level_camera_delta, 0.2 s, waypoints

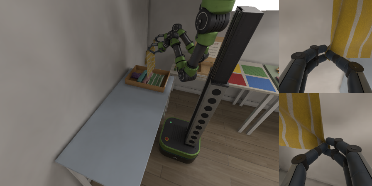R 174 506 1412, -89 31 33, -29 -95 11, 0, tips 0 -3 145, 12 9 147, -12 0 144. L 89 506 1177, -89 31 34, 29 95 -11, 0, tips 0 9 144, 12 -5 146, -12 -3 146. Base. Camera 1760, 0 66 75, 100 0 0

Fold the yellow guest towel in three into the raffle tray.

R499500499500500500500t500525484i500477488m500488493 L499500498500500500500t500476486i500520489m500518490 B484482500
